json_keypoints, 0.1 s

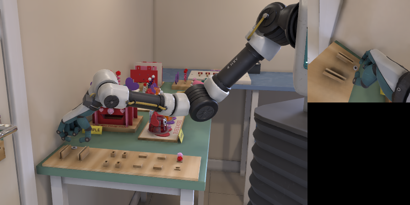R 532 -504 26, 0 0 -100, 77 -64 0, 15, tips 17 26 106, 17 69 108, 6 44 74, -10 40 66, -21 39 60. Base. Camera 784 486 434, -46 -85 -27, -88 48 0
{"arm": {"points": [532.8, -504.2, 146.1, 518.6, -492.7, 26.2, 545.9, -515.4, 26.0], "thumb": [17.0, 25.5, 106.5], "index": [17.1, 68.6, 107.6], "middle": [6.4, 43.5, 74.5], "ring": [-10.0, 39.9, 65.8], "little": [-21.0, 39.0, 59.5]}, "base": [0.0, 0.0, 0.000]}

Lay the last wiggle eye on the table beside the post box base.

{"arm": {"points": [535.0, -507.0, 124.9, 520.7, -495.4, 5.0, 548.4, -518.5, 4.9], "thumb": [16.5, 25.0, 106.5], "index": [16.8, 68.6, 108.1], "middle": [6.4, 43.6, 74.7], "ring": [-10.1, 39.9, 65.5], "little": [-21.4, 39.0, 58.9]}, "base": [0.0, -0.2, 0.000]}
